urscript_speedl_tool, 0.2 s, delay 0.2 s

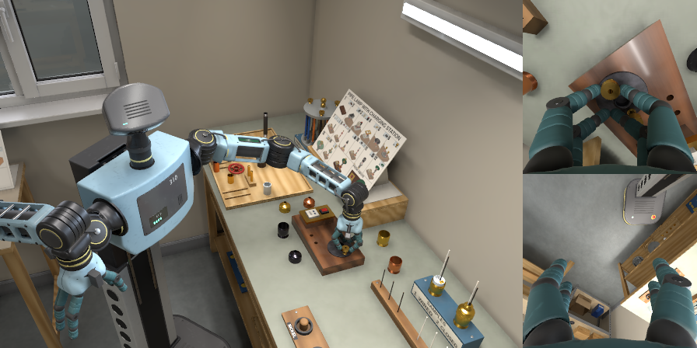R -343 751 564, 0 100 0, 51 0 86, 112, tips 19 -66 131, 19 66 131, -19 66 131, -19 -66 131. L 299 1104 1084, 0 100 0, -96 0 27, 23, tips 19 20 131, 19 -19 131, -19 -7 128, -19 8 128. Base. Camera 1175, 0 59 80, 100 0 0

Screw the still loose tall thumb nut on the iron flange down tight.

speedl(in_tool([0.000, 0.000, 0.000, 0.00, 0.00, 0.00]), a=5) # right
rq_move(0) # right
set_thumb([0.000, 0.000, 0.000]) # right
set_index([0.000, 0.000, 0.000]) # right
set_middle([0.000, 0.000, 0.000]) # right
set_ring([0.000, 0.000, 0.000]) # right
speedl(in_tool([0.009, 0.038, -0.001, -0.01, 0.02, -2.07]), a=5) # left
rq_move(189) # left
set_thumb([0.000, 0.000, 0.000]) # left
set_index([0.000, 0.000, 0.000]) # left
set_middle([0.000, -0.028, 0.005]) # left
set_ring([0.000, 0.025, 0.005]) # left
set_base([0.000, 0.000, 0.00])
